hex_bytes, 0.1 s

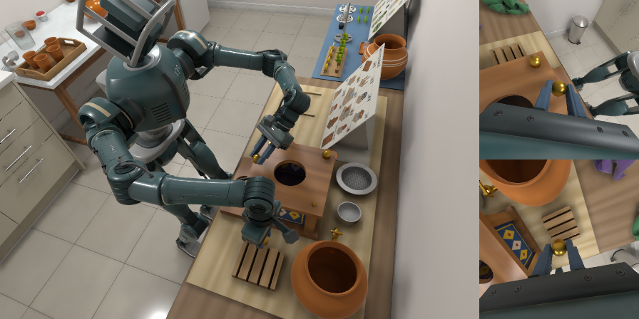R -7 731 326, 1 100 0, -52 0 -86, 27. L -12 733 598, -60 71 -38, -53 0 85, 27. Base. Camera 955, -7 78 63, 100 9 0

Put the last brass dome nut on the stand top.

800800800800800800FE8800800800800800800FFF8007DF82E
